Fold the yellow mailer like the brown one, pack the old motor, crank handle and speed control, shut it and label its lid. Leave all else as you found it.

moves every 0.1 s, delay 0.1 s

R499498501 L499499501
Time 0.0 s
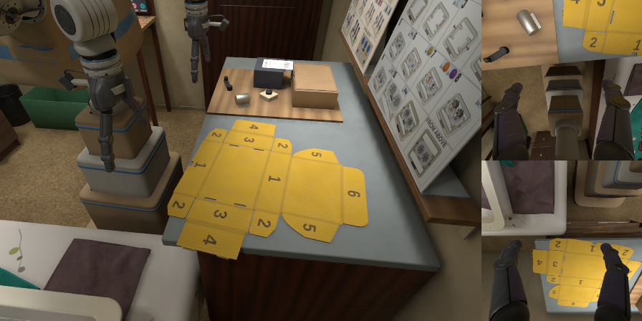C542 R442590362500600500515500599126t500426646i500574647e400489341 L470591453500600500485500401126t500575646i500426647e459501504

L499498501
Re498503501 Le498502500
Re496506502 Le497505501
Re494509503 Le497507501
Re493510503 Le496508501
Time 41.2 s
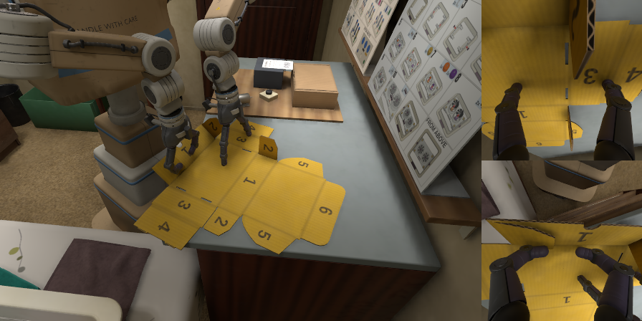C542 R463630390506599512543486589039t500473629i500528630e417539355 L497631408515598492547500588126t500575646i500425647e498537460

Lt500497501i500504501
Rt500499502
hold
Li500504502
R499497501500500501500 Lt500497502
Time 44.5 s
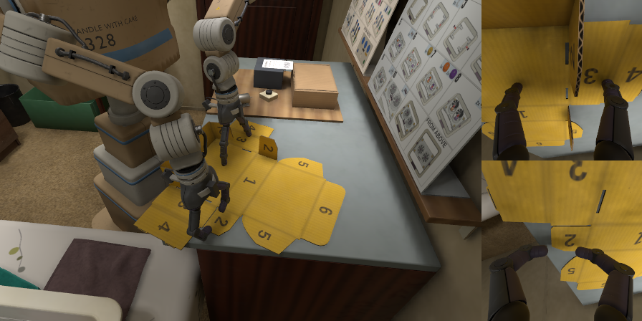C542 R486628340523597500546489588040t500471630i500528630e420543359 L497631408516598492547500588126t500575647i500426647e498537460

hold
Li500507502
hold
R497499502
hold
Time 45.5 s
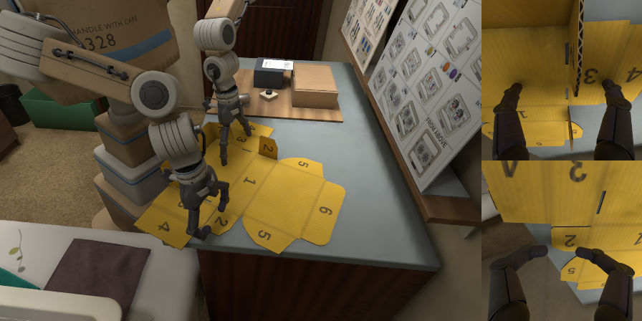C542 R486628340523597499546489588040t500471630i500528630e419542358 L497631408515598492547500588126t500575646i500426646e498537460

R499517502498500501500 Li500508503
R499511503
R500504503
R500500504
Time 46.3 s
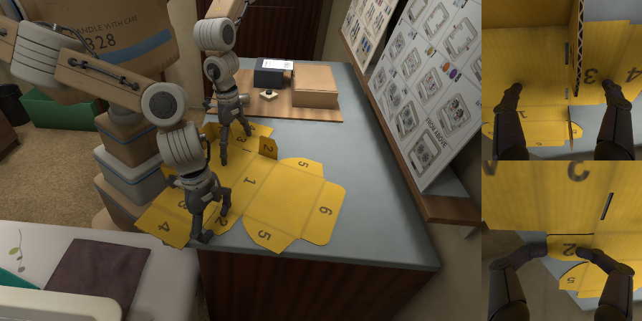C542 R487634341522597497547492588040t500471630i500528630e422547361 L497631408516598492547500588126t500575646i500426646e498537460

R500494505504500498500
R500490505505500497500t500504500 Li500508503
R500486505506500497500t500505499
R501484506508500496500t500506498
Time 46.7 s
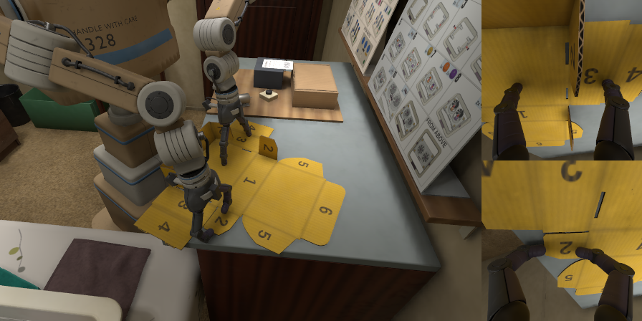C542 R488632342525597501547487587044t500468632i500528630e420545359 L497631408515598492547500588126t500575646i500426646e498537460

R502483508509499495500t500507497
R502482510511499494500 Li500508503
R503483512511500495500t500508497
R504484514510500495500 Lt500493502i500507503
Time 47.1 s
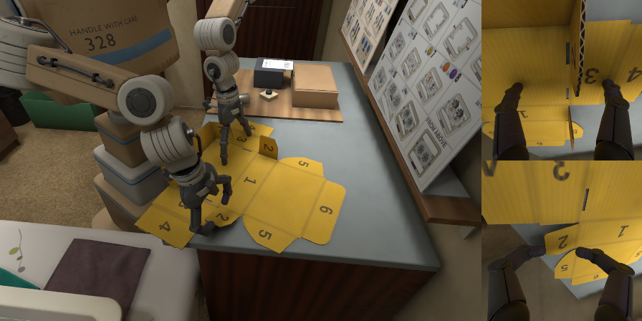C542 R488626344531594513545474585043t500469631i500528630e416543354 L497631408515598491547500588126t500575646i500427647e498537460

R506486517508499496500t500508498
R507490519
R509494523t500504501 Lt500494502i500506502
R510498527t500500503
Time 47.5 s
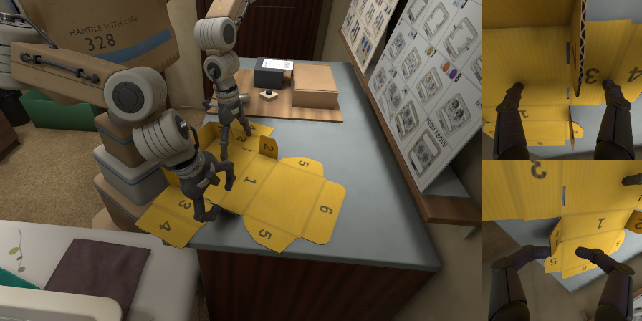C542 R491619348536591522543463582035t500477626i500528630e414541352 L497631408515598491547501588126t500575646i500427647e499537460

R512503530500500501500t500496504 Li500505502
R513507531498500501500t500493506
R514508529496500501500t500495503 Li500505502
R513514528495500503500t500496502
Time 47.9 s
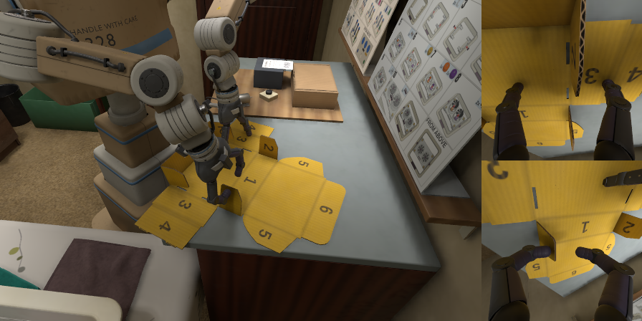C542 R497620360535591521543464583036t500475629i500528630e419542358 L497631408515598491547501588126t500575646i500427647e498537460

R511521524493500504500
R508525519492501504500t500498501 Li500505501
R504520512494501502500t500499500 Li500504501
R501509506
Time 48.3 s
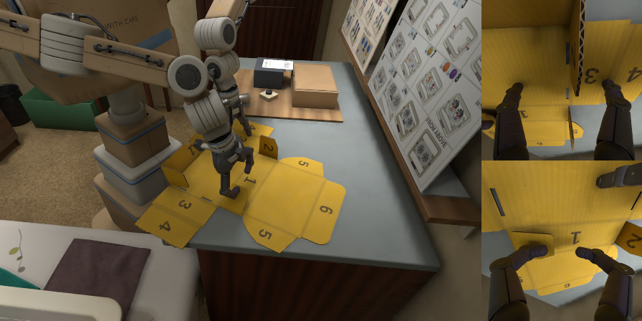C542 R502629369529595513545475585040t500471631i500528630e428547372 L497631408515598491547501588126t500575646i500427647e498537460

hold
R499503502500499500500
Rt500500502
Rt500500502
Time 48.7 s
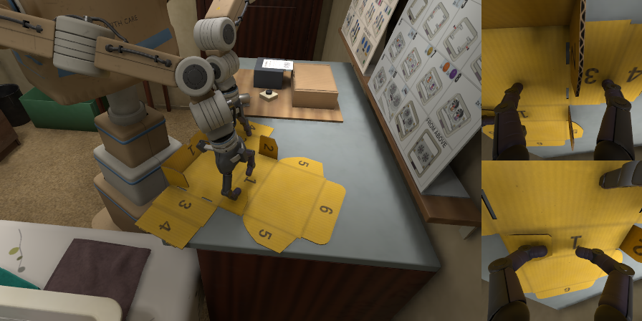C542 R502631370528595509546478586041t500471629i500528630e429549376 L497631408515598492547500588126t500575646i500427647e498537460

hold
Rt500501502
R499491502501500500500e500494497
R498471501501499502500e502484503
R491459492501499503500t500500501e498475495 Li500504501
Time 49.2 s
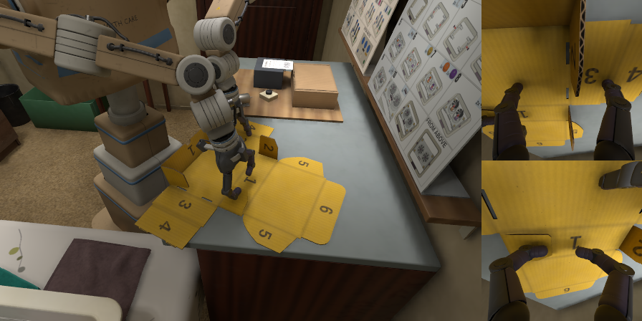C542 R502630370528596509546479586040t500472631i500528630e429547376 L497631408515598492547500588126t500575646i500427647e498537460

R480461482t500500499e487471472
R470470474501500501500e476472457
R463480471501500502500 Li500504502
R459489469500499503500
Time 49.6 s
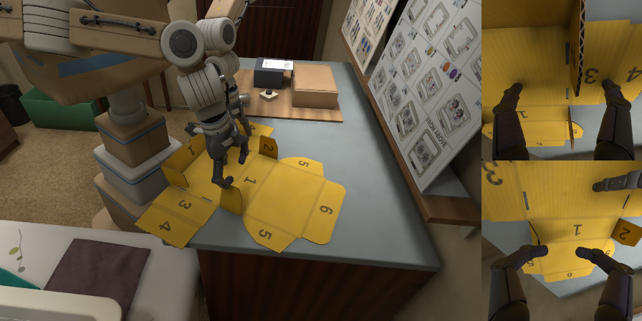C542 R496615363525596510546479586040t500472630i500528630e424535366 L497631408515598492547500588126t500575646i500426646e498537460

R459498470500499505500
R460503470500499506500 Lt500494503
R459506471500499507500
R459512474500499507500
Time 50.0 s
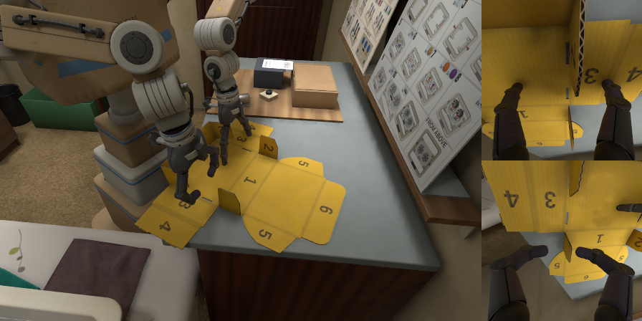C542 R478613350520598510546482587040t500472630i500528630e412531351 L497631408515598492547500588126t500575646i500426647e498537460

R460520479499499507500 Li500503502
R462526485499499507500 Lt500494502
R463531489500500507500
R472525494500500505500 Li500503501
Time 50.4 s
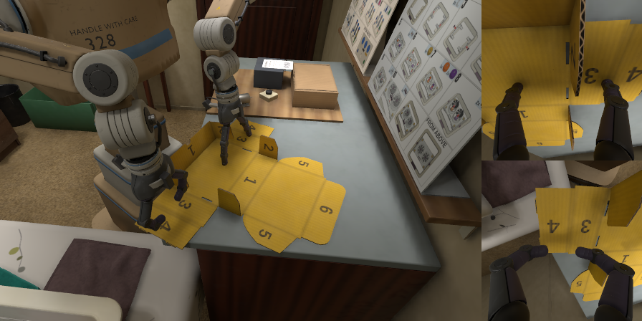C542 R461622340510599510546487588040t500472630i500528630e404534344 L497631408515598492547500588126t500574647i500427647e498537460

R486511498 Lt500495502
hold
Lt500495502
Lt500495501i500502500
Lt500496501
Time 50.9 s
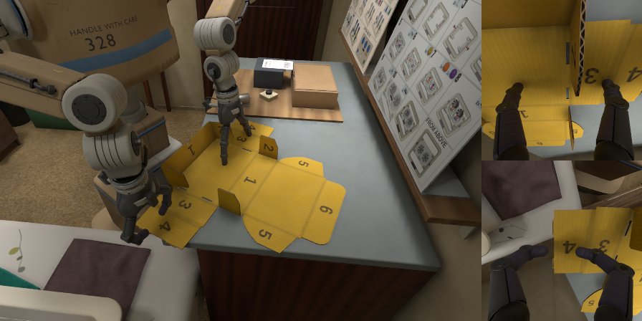C542 R454629338505599510547489588040t500472630i500528630e400538341 L497631408515598491547500588126t500575646i500427647e498537460

hold
R501498501 Li500502501
hold
hold
Li500501501
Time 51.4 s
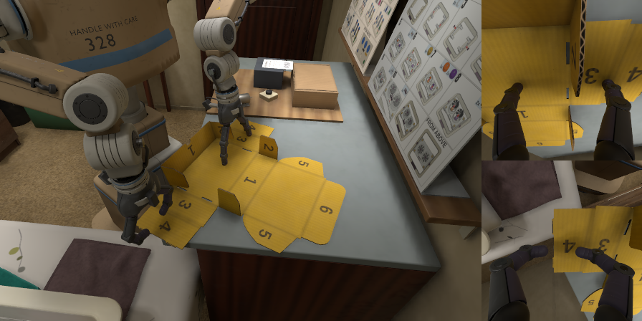C542 R454628338505599510547489588040t500472630i500528630e401537341 L497631408515598491547500588126t500575646i500427647e498537460

hold
R500501502
R501511502505500497500
R502520503509499495500
R501516503507500496500
R501506505
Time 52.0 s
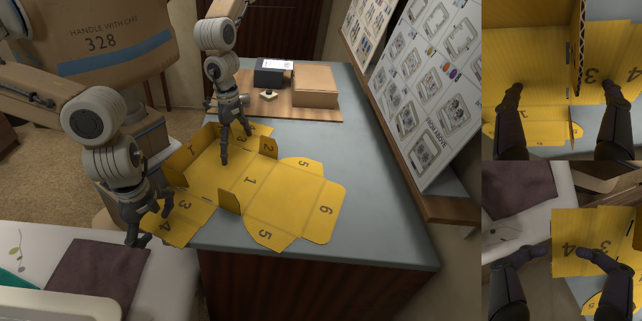C542 R455633338509598516546481587040t500472630i500528630e400542340 L497631408515598492547500588126t500575646i500426647e498537460

R503500507500500500500
R503497509 Li500501500
R503491508e504494503 Lt500495502
R503485508e503488502
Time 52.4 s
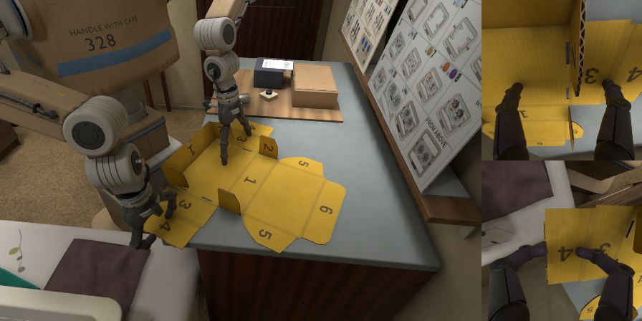C542 R456635340509598518546479587041t500470631i500528630e400543341 L497631408515598491547500588126t500575646i500426647e498537460

R503481508e502489502
R503480507t500505499e502490502
R504476509t500507498
R505472512t500508498 Lt500494502
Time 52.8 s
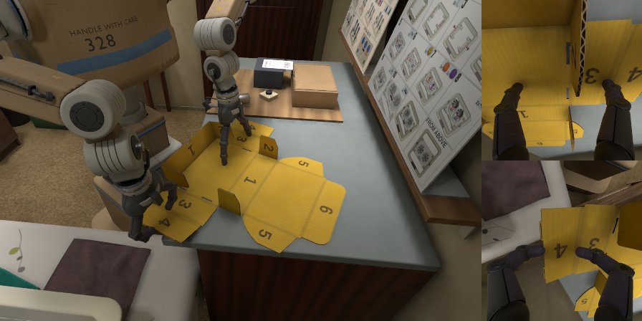C542 R457628342510598518546479586044t500467631i500528630e400538341 L497631408515598491547500588126t500575646i500426647e499537460

R507469517t500508498
R510467522501499499500 Li500500501
R515467530506500497500t500505499 Lt500494503
R519468538510500495500
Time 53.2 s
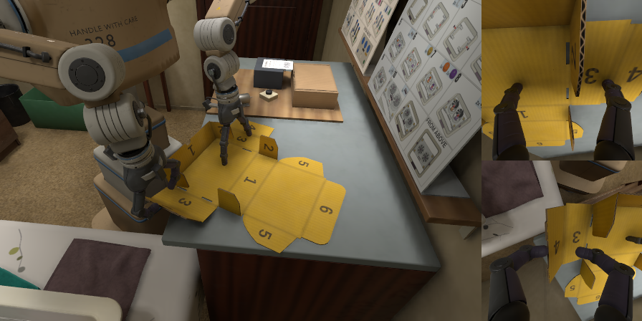C542 R460616348510598518545479587039t500473629i500528630e400531342 L497631408516598492547500588126t500575646i500426647e498537460

R520476542512500494500 Li500501500
R521485544513500494500t500501500
R521495542513500494500
R519502538512500494500t500499501
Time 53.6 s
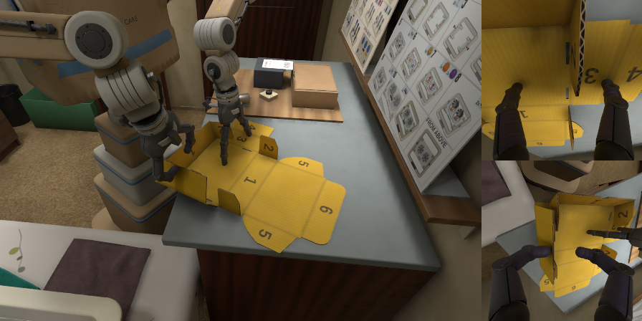C542 R469606365518592534543461582036t500475629i500528630e402531343 L497631408516598492547500588126t500574647i500426647e498537460

R517510534508500495500t500498501 Lt500495501
R514514529t500497502
R507509517t500497502 Lt500496501
R502500505500500500500t500497501
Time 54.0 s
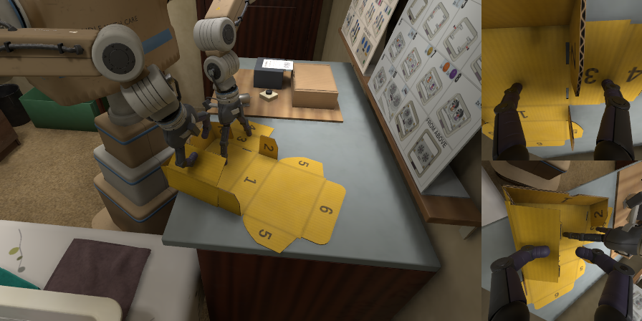C542 R476609379523587544540450577038t500474629i500528630e406538345 L497631408516598492547500588126t500574646i500426646e498537460

R500482494498500501500t500498501e503483506
R500467486495500503500t500498501
R499467485490500505500
R499477486486500506500
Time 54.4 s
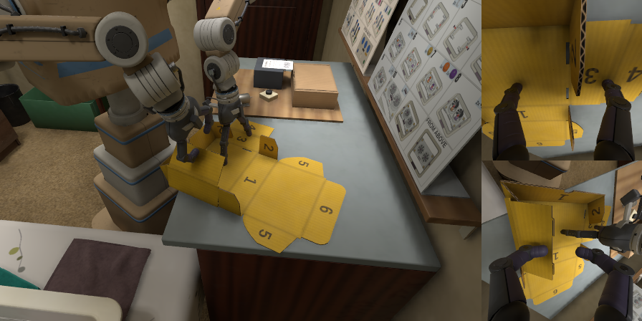C542 R477603377522588541541453578040t500471631i500528630e407531347 L497631408516598492547500588126t500575646i500426646e498537460

R504493484484500504500
R512506480483501502500 Li500502501
R516515478483501501500t500501499
R518518478482501500500
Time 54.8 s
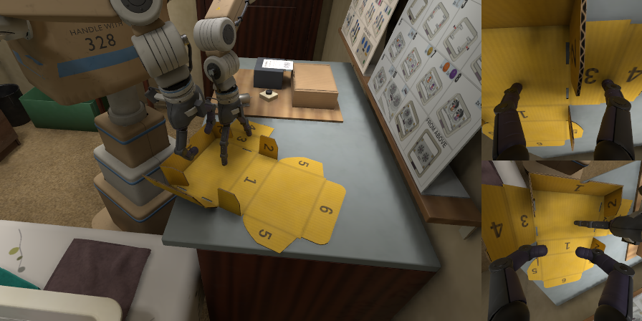C542 R479599369516596521544474586041t500471631i500528630e413523356 L497631408516598492547500588126t500575646i500425646e498537460

R518519478482501499500
R518518478483501499500
R519519477482501499500
R517518480483501499500 Lt500495502
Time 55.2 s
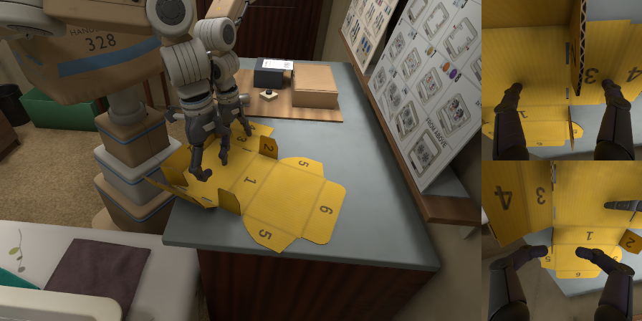C542 R487608358516599496545496589040t500472630i500528630e422527366 L497631408516598492547500588126t500575646i500426646e498537460

R510510488489501499500
hold
R499500500 Li500503501
Lt500495502
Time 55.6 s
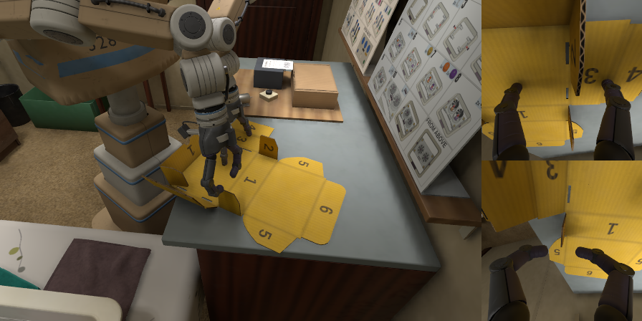C542 R493612352517597480546510588040t500472630i500528630e428533374 L497631408516598492547500588126t500574646i500425646e498537459

hold
hold
hold
R497499501
hold
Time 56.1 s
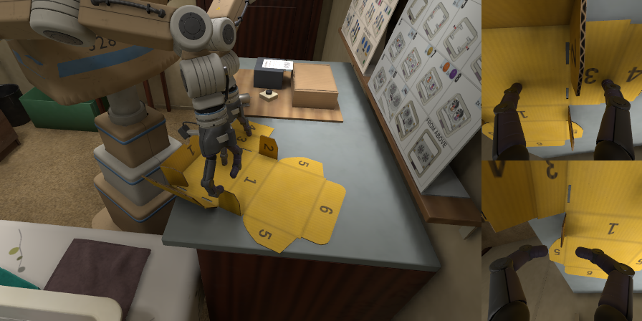C542 R493613352517597480546510588040t500472630i500528630e428533374 L497631408516598492547500588126t500574646i500425646e498537460

Li500504501
R498499501 Li500504502
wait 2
R499509499t500505500i500495500
R501519498
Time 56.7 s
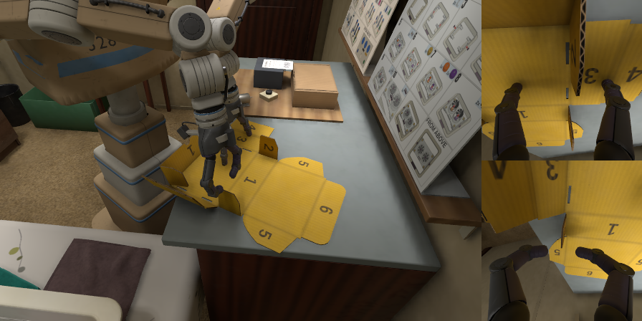C542 R492613352517597480546510588040t500472630i500528630e427533374 L497631408516598492547500588126t500574646i500425647e498537460

R502523499
R502522499t500502500i500495500
R501512499t500502500 Li500504501
R499503501t500502500i500496500
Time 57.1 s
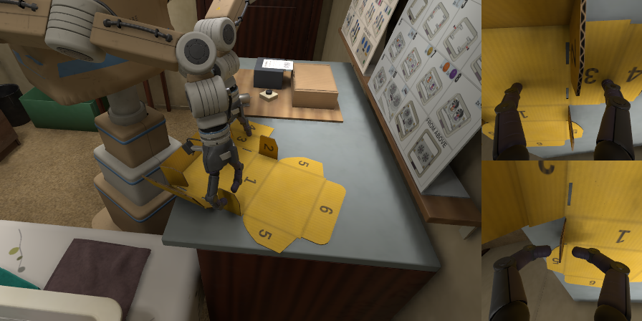C542 R494623351516597480546510588028t500477630i500522630e429541376 L497631408516598492547500588126t500575646i500426647e498537460

Rt500503500i500496500 Li500505502
Rt500503500i500496500 Li500505502
Rt500503500i500496500
Rt500504500i500496500
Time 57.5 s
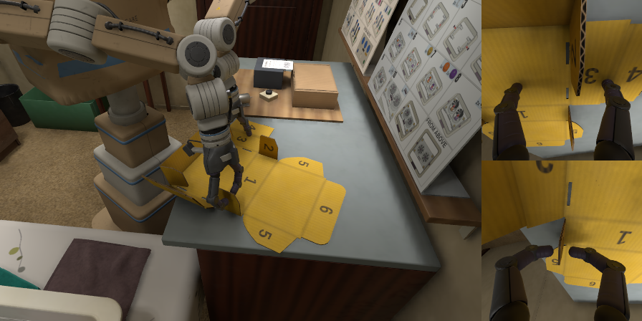C542 R494623351517597480546510588020t500480630i500517630e430542377 L497631408516598492547500588126t500575646i500426646e498537460

Ri500496500
Rt500504500i500496500
Rt500504500i500496500 Lt500495502
Rt500504500i500496500
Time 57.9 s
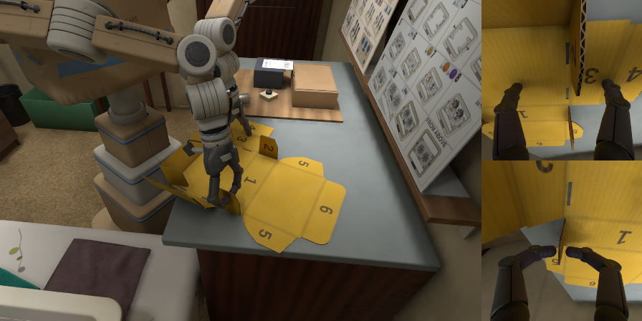C542 R494623351517597480546510588011t500485630i500513630e430541377 L497631408516598492547500588126t500575646i500426646e498537460

Rt500504500i500496500
Rt500504500i500496500
Rt500504500i500495501
Rt500504500 L499504501
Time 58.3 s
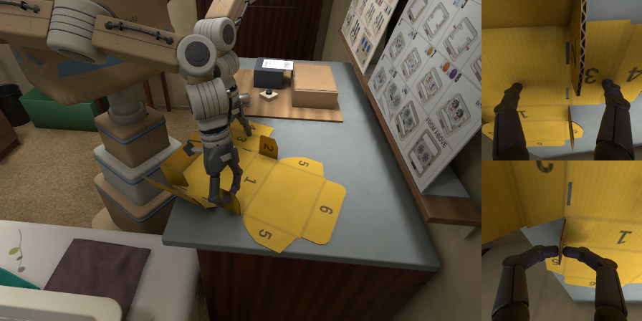C542 R494623351517597480546510588002t500490630i500508630e430541377 L497631408516598492547500588126t500575646i500426646e498537460

Rt500502498i500497498 L499509501503500499500i500506502
Rt500507494i500488491 L499513501505500498500
Rt500512490i500480484 Lt500496501
Rt500513490i500479483 L498513500504500498500t500497501
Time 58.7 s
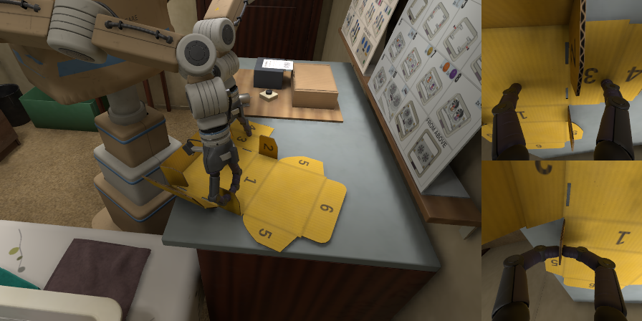C542 R494623351517596480546510588000t500491629i500507630e430542377 L497631408516598493547499588126t500574647i500424645e497537459

Rt500514491i500477483
R497499499t500514491 Li500508504
R493499499498500499500
R490496502496500497500i500477482
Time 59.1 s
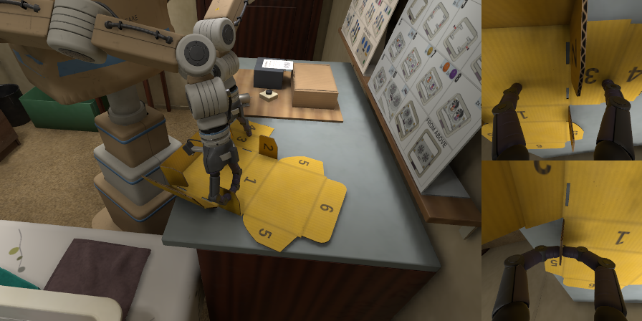C542 R494623352517596480546510588000t500492629i500507630e430542377 L497631408516598492547500588126t500575646i500425646e497537459

R487495505495499495500
R484496507495499494500
R481498508494499494500
R479499510494498494500
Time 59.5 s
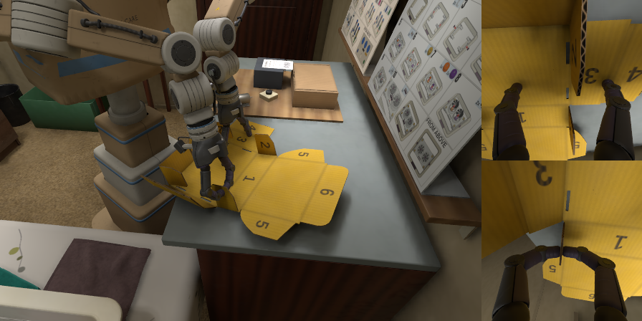C542 R490622353526593473547512587000t500492629i500507631e424536365 L497631408516598492548500588126t500575646i500425646e497537459

R477502511496498495500
R477505511498499496500
R478509511501499497500 Li500508504
R478513511505499498500t500513491i500476480
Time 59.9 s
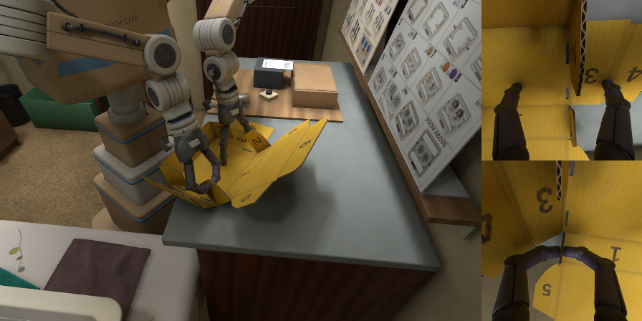C542 R482622358534589469547513587000t500492629i500507631e418534357 L497631408516598492548500588126t500575646i500425646e497537459

R481516510506499498500 Li500509504
R484517508506499498500 Li500509503
R490513506
R496508504 L499514502
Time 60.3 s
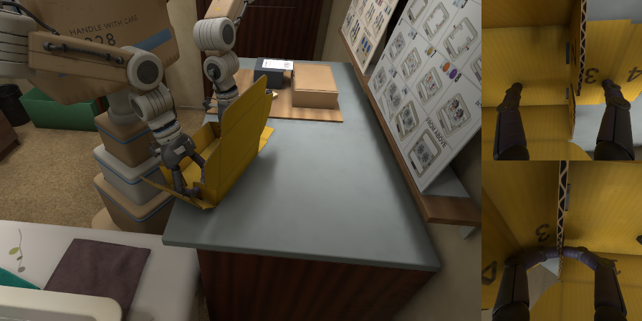C542 R475628361538589476547504588000t500492629i500507631e412537351 L497631408516598491548500588126t500575646i500426647e498537459

R498505503 Lt500495502
hold
Li500509503
hold
Li500509503
hold
Le491518490
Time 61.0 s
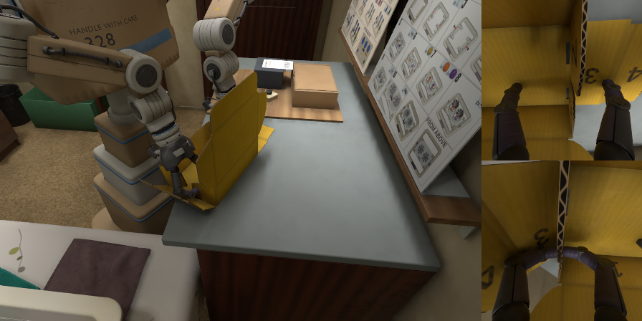C542 R475629361538589476547503588000t500492629i500507631e412538350 L497631408516598492548500588126t500575646i500425646e497537459

L499508502
L499489502e489491491
Rt500513493i500476480 L498468501504499497500i500510504e487471493
L495454500501500495500t500501500i500502501e487459498
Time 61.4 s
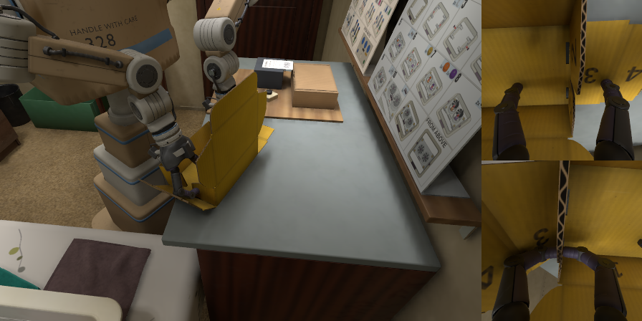C542 R475629361538590476547503588000t500492629i500507630e412538350 L497629408516599493547498588125t500572647i500430648e497537459

L492453500497500493500t500503499i500495498e489461502
L489459499493500490500t500504498i500493497e491471503
L489463495490501487500i500494498e490478501
L493468487490501486500e485484495
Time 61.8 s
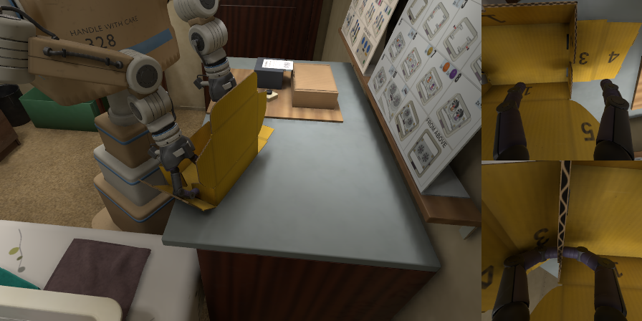C542 R475629361538589476547503588000t500492629i500507630e412538350 L494610407526596488547498588126t500573647i500429648e493521460

L499471479491501485500
L507475471491500485500
L515480466492500486500
L525488468494500490500e490511489
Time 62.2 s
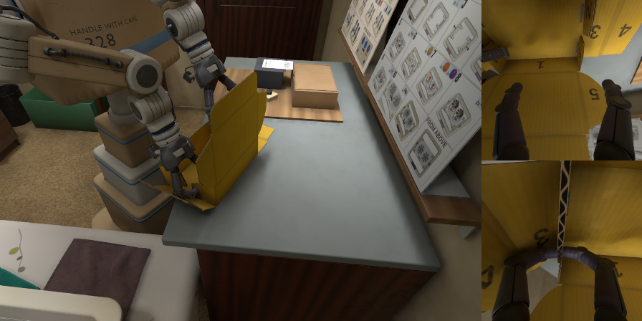C542 R475629361538589476547503588000t500492629i500507630e412538350 L495598397546585475548500588126t500575646i500426647e485515456

L532496474496500494500e501517493
L536505479
L532509485500499500500
L514505502502495505500
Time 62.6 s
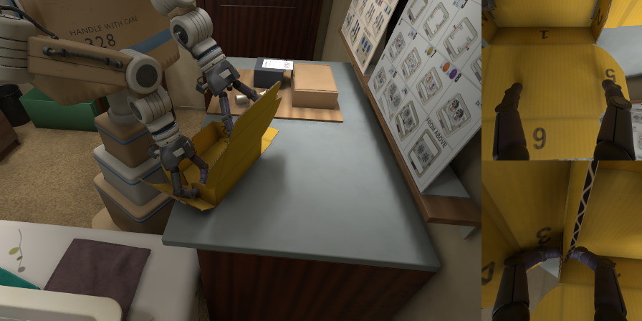C542 R475629361538589476547503588000t500492629i500506630e412538350 L507596385554579471548500588126t500575646i500424646e483521453

L497498518503490510500i500504501e501496502
L489495525504488513500e500489504
L488496526505488513500i500505501e499489504
L489497526506488513500i500504501e500490505
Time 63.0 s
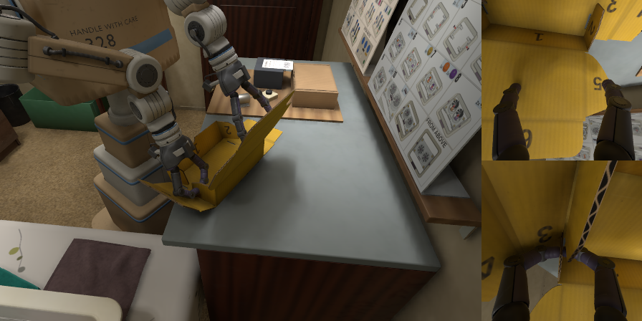C542 R475629361538589476547503588000t500492629i500507630e412538350 L509597389546587480538502593126t500575646i500424646e483520453

L490497525505488514500i500503501e503491506
L492498523503488514500i500501501e509493510
L494499521500488514500i500499500e513494512
L496500520499488515500i500498500e516494515
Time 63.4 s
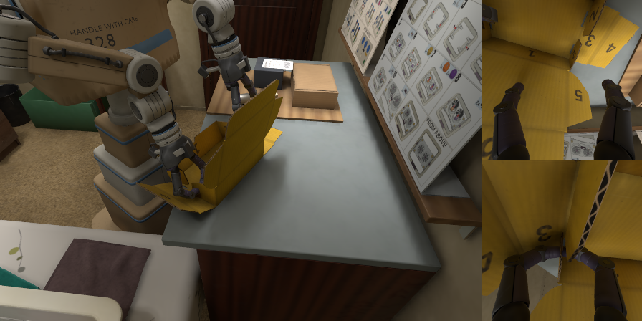C542 R475629361538589476547503588000t500492629i500507630e412538350 L504596399530595492521502598126t500575646i500428647e486515457

L496501519499488515500e518497516
L497501519499488514500e521502517
L497502519499489514500e523505519
Rt500512493i500476479 L497502520499489515500
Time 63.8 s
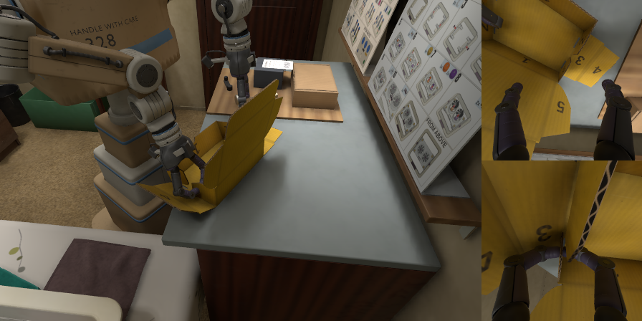C542 R475629361538589476547503588000t500492629i500507630e412538350 L502597407511599494502506600126t500575646i500426647e494513464

L497502519498489514500
L497502519498488514500
L497503519499488514500
L497502519499489514500
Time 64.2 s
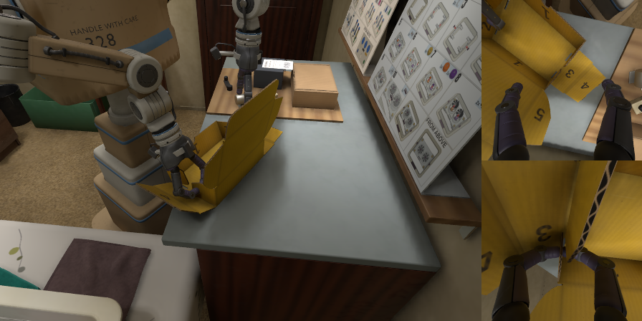C542 R475629361538589476547503588000t500492629i500506630e412538350 L501598415491599491484508598126t500575646i500426647e504517475

L497503518499489514500
L498504517499489514500
L498505515498489514500
L498506512497488514500
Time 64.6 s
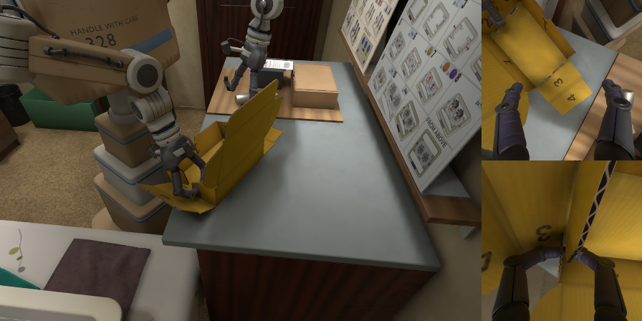C542 R475629361538589476547503588000t500491629i500506630e412538350 L500600422473595486466504594126t500575646i500426647e513523486

L498507509495488513500
L498507507493489511500
L499507505491489510500
L499507503491488510500
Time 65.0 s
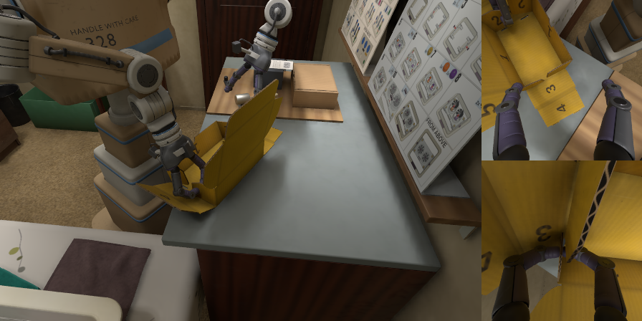C542 R475629361538589476547503588000t500491629i500506630e412538350 L499603426459587473449502586126t500575646i500426647e519532499

L499508502491488510500
L499509501490488510500
L499509501490488510500
L499509501490488510500
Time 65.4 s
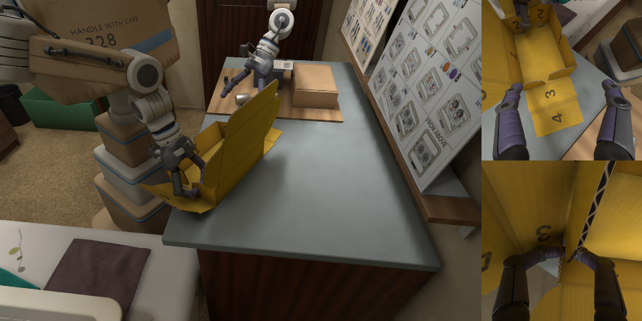C542 R475629361538589476547503588000t500491629i500506630e412538350 L499606426453575454434505575126t500575646i500426647e521543513

L499510500490487510500
L499510500490488509500
L499509500491488509500
L498509500491488510500
